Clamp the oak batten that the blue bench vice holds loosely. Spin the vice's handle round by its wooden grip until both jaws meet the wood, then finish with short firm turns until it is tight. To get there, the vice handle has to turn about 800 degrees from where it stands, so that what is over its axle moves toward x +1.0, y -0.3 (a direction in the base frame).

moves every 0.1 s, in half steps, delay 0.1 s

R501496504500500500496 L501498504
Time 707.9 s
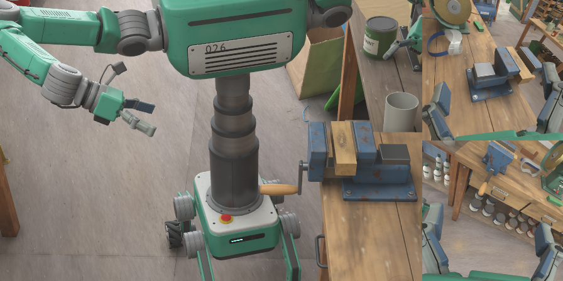C537 R456731573589546498510477403116e358702642 L606723604458535416412460527116e566653673

R514506504501502502500
R533522505502502506489
R556540506505504509500 L503498501
R573554507507506510493
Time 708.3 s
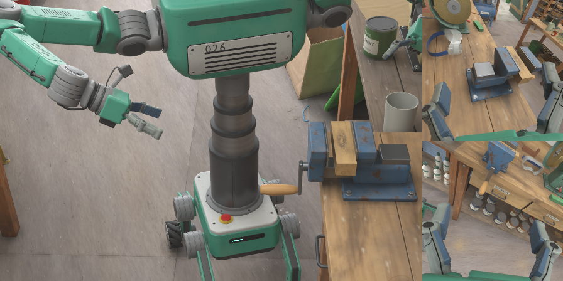C537 R463736573587550498509479403105e362698639 L606723604458535416412460527116e566653673

R580560509508508512500
R582560508506508513492
R583558510506506513500
R582560508508506512493
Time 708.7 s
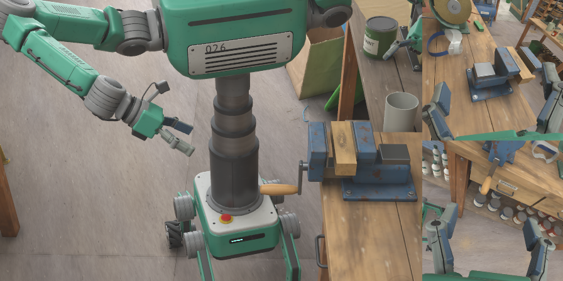C537 R480749574582557497506485401090e375690628 L606723604458535416412460527116e566653673

R582560508508508512500e578482440
R582560508506508513493
R581560511505508511500
R580560509505508511493
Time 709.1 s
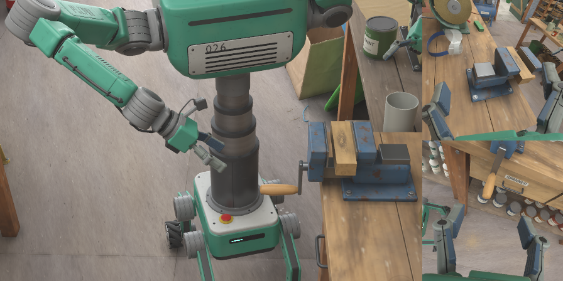C537 R497763575576565496502491400077e393686616 L606723604458536416412460527116e565652673

R580562507506508513500
R579562505508506512500
R575562504507506510500
R568560504505506511500
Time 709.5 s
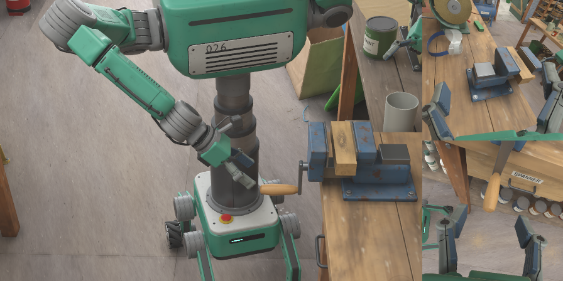C537 R513777576570571497498497400070e415686606 L606723604458535416412460527116e565652673

R557552503505506509500
R542538502504506507500
R523522501501504504500
R507508502
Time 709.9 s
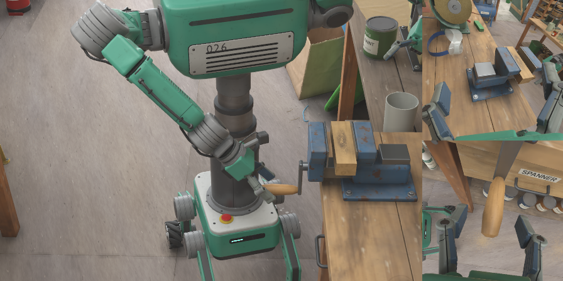C537 R523786576566575497495500400070e429688603 L606723604458535416412460527116e565652673

hold
hold
hold
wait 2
R499492503
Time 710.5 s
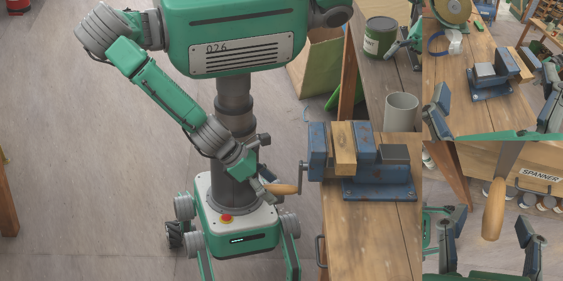C537 R523787576566575496494500400070e429689603 L606723604458535416412460527116e565652673

hold
hold
hold
R515516500
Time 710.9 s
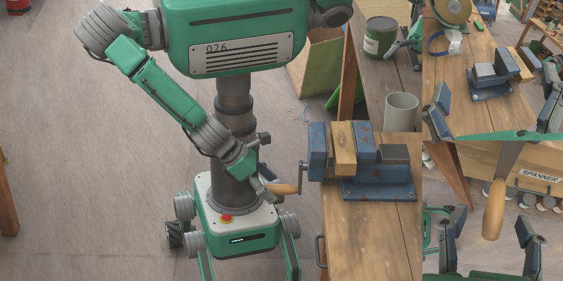C537 R523786576566575496494500400070e429688603 L606723604458535416412460527116e565652673

R529534499500500500470
R536542501
R534534500500500500460
R523526501500500500460
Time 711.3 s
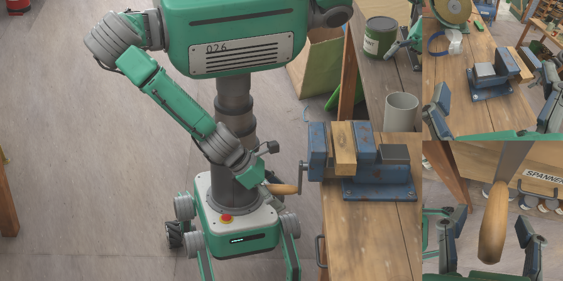C537 R530794576565576497495500400067e436695600 L606723604458535416412460527116e565652673

R515516500500500500460
R507506502500500500460
R501498502498500501470
hold
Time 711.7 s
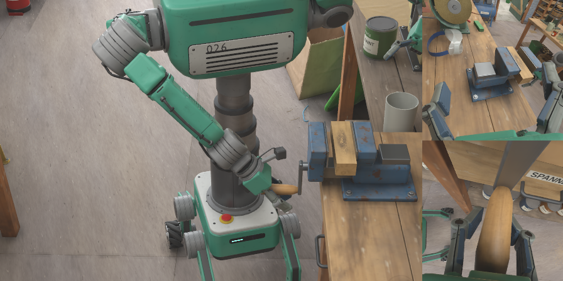C537 R532797576565576497495500400030e439697599 L606723604458535416412460527116e565652673

hold
hold
hold
R499496517
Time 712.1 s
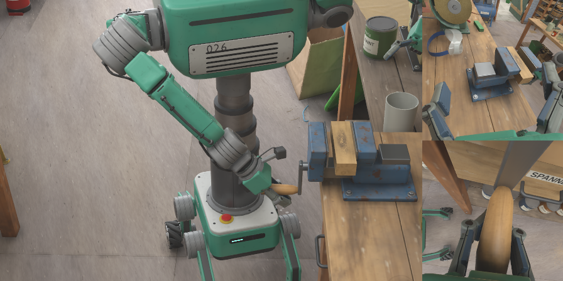C537 R532797576565576496495500400000e439697599 L606723604458535416412460527116e565652673

R500494534
R502484554
R502472566499500498500
R503450572
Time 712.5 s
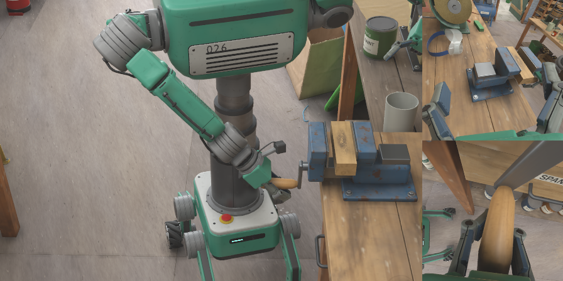C537 R532795584565576497494500400000e439693601 L606723603458535416413460527116e565652673

R502430568
R501412552
R501408531
R500404506
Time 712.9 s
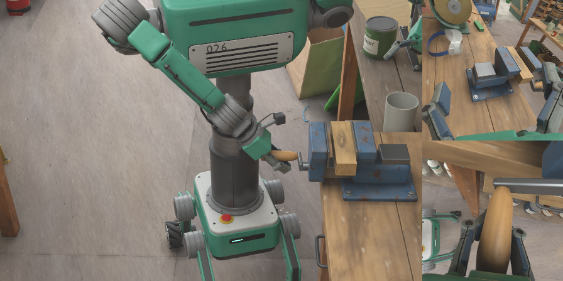C537 R533780594566575496494500400000e439678610 L606723604458535416413460527116e565652673

R497406484
R496412459e482466531
R494424439e482484516
R492442421e489502497
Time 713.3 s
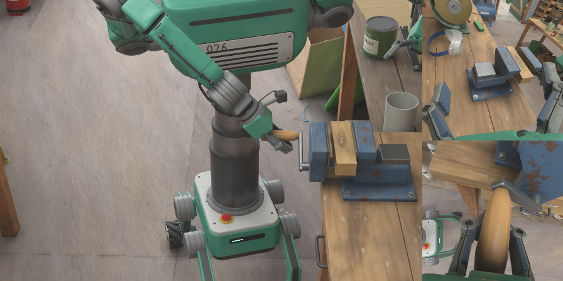C537 R533763588566575497495500400000e436670617 L607723604458535416413460527116e565653673

R493464410e497520482
R491492402e502538466
R491516402e507552456
R489540411
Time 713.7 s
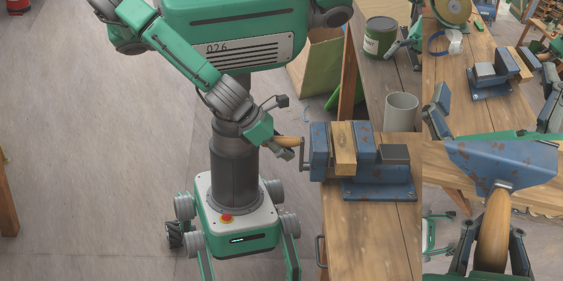C537 R532760569565576497495500400000e436676612 L607723604458535416412460527116e565653673

R492558425
R492576446
R496588466
R500598494
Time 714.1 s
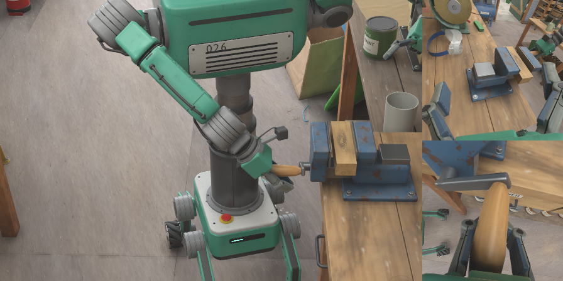C537 R530774556565576497495500400000e438689603 L606723604458535416412460527116e565653673

R504596520
R506586546
R508572567
R511554582
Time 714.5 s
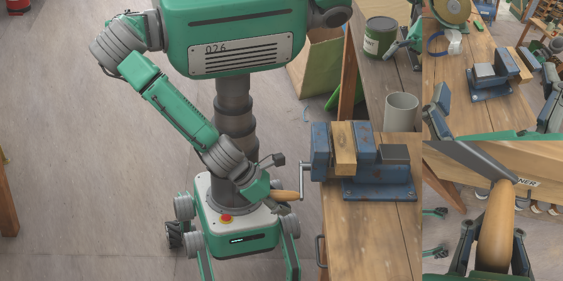C537 R530792563566575497495500400000e438698598 L606723603458536416412460527116e565652673

R510536593
R510510601
R509486602
R507458596
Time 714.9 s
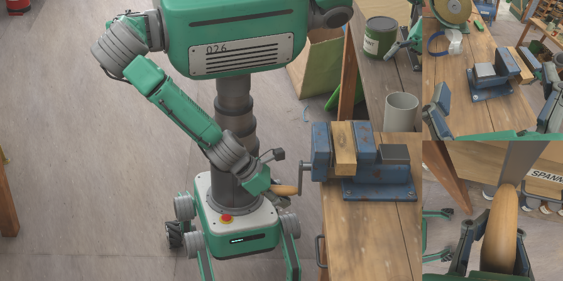C537 R532797581566575497494501400000e439696599 L606723603458536416412460527116e565652673

R507434584
R506422565
R502414546
R500406521
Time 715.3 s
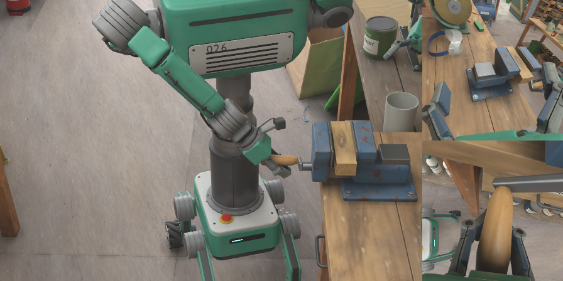C537 R533782594566575496494500400000e439681608 L606723604458535416413460527116e565652673

R498404501
R497408476e485454540
R496416453e483470526
R494432433e488490510
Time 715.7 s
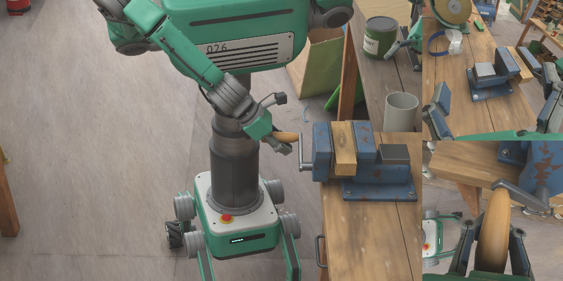C537 R533765590566575497495500400000e436670617 L607723604458535416413460527116e565653673

R492450414e496506493
R490476407e501524477
R489500403e505540463
R490528407e509556455
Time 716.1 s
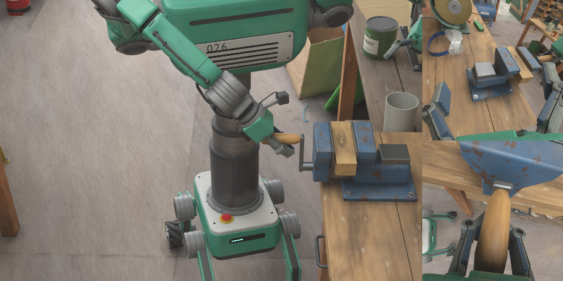C537 R532759572566575497495500400000e436673614 L607723604458535416412460527116e565652673

R491548417e512566450
R492566433e512570450
R493582452e512572452
R496594474e510572457
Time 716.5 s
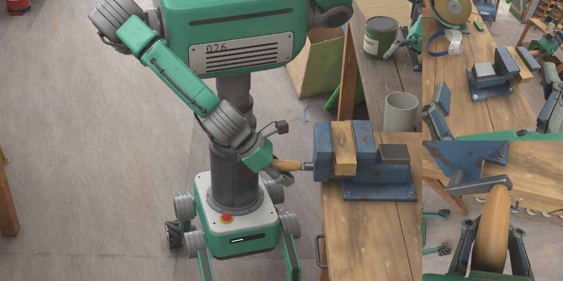C537 R531771558565576497495500400000e438686604 L606723604458535416412460527116e565652673

R501600502e508568464
R504596532e506556473
R506584555e504544480
R508566573
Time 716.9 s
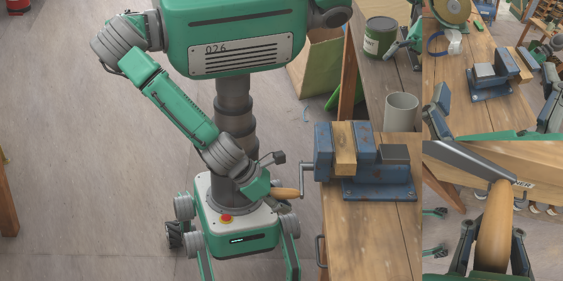C537 R530790560566575497495500400000e438697599 L606723603458536416412460527116e565653673

R510548585
R509526589
R508506586
R505488570
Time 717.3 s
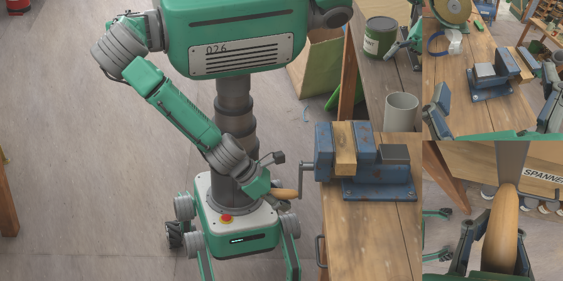C537 R532798575566575498495501400000e438697599 L606723603458536416412460527116e565653673

R504482555
R503482529
hold
hold
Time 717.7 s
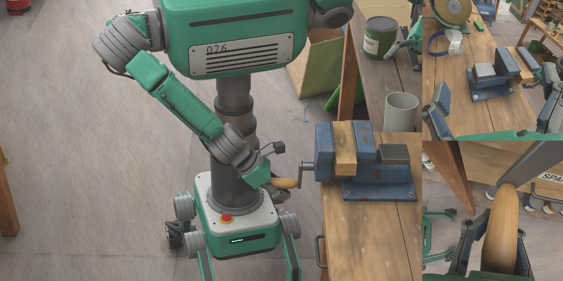C537 R532797582566575497494501400000e439695600 L606723603458535416412460527116e565652673

hold
R501482516
R501480523
R502478527
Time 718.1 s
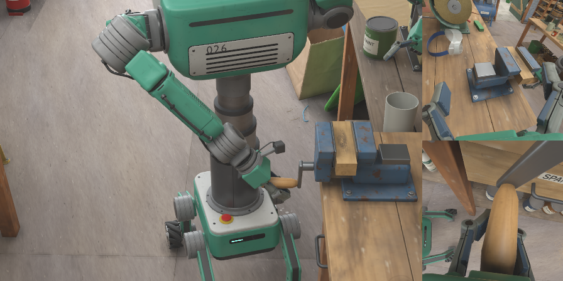C537 R532797582566575498494502400000e439695600 L606723603458536416412460527116e565652673

R502478527
hold
hold
hold
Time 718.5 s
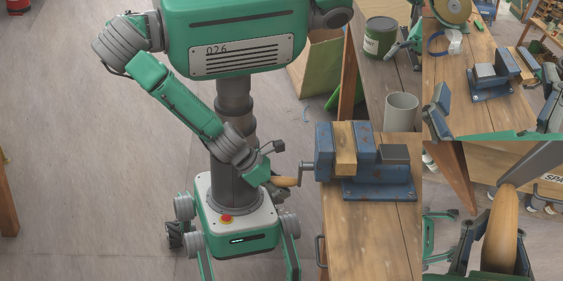C537 R532797583566575499495503400000e439695600 L606723603458536416412460527116e565652674

R503476529
R502474535
R504472539
R502470541
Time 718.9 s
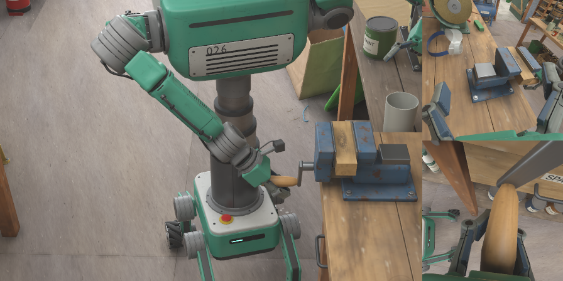C537 R532797583566575500495504400000e438694600 L606723602458536417412460526116e565652674

hold
hold
R501480516490502501530
R500486500490502501540
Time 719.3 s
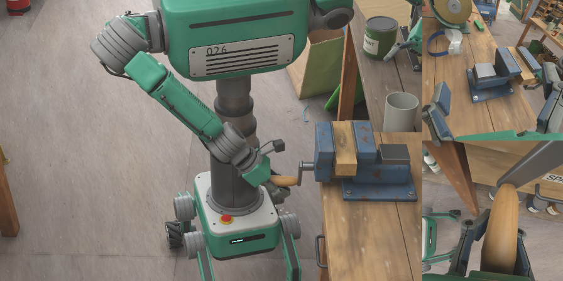C537 R532796584566575501495505400000e438695600 L606723603458536416412460527116e565652674

R499486496488502502540
R499484496490502501540
R491482499494502502540
R483484499496502501540
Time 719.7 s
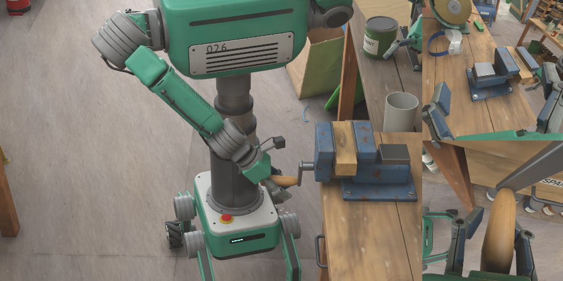C537 R532794584566575497495501400046e438692601 L606723604458535416412460527116e565652674

R473474500498500501540
R463462503500500500531
R449448503
R439440504
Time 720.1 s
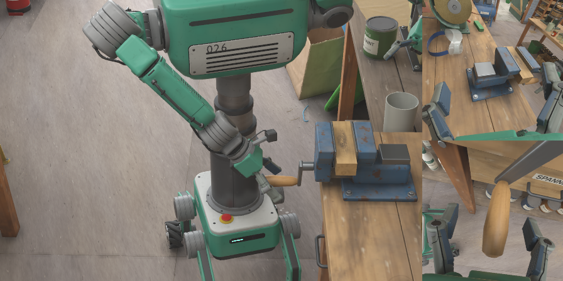C537 R524787583565576496494500400090e431686605 L606723604458535416413460527116e565653673

R433436506
R433436506
R435440506
R440446504e442472537
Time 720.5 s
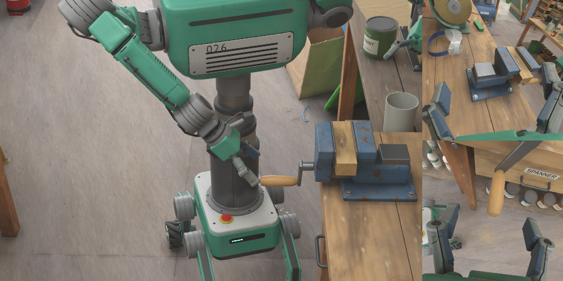C537 R510774584566575496494500400090e417676613 L606723604458535416413460527116e565653673

R453456504
R465468502
R482482501
hold
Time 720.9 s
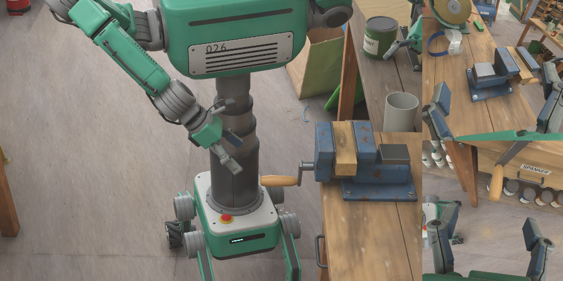C537 R503767585566575496494500400090e410672619 L606723604458535416412460527116e565653673

hold
hold
hold
hold
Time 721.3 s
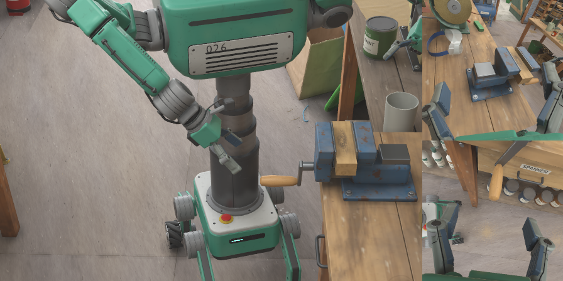C537 R503767585565575497494500400090e410672619 L606723604458535416412460527116e565653673

R501496504
hold
hold
hold
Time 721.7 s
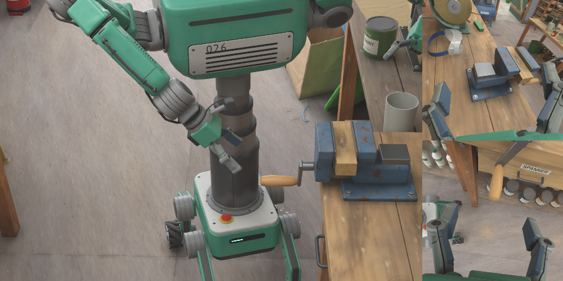C537 R503767585565576497494500400090e410672619 L606723604458535416412460527116e565653673

R501498502
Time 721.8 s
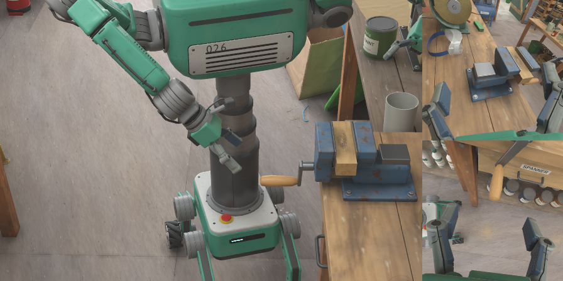C537 R503767585565576497494500400090e410672619 L606723604458535416412460527116e565653673

done
